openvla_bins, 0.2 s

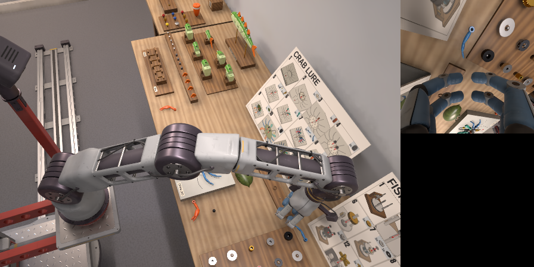R 261 238 908, -27 55 79, -61 54 -58, 13, tips 18 -14 130, 18 15 131, -18 14 130, -18 -14 131. Camera 929, 1 -58 -82

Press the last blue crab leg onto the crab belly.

143 142 130 126 124 128 27 128 128 128 128 128 128 128 128 128 128 128 128
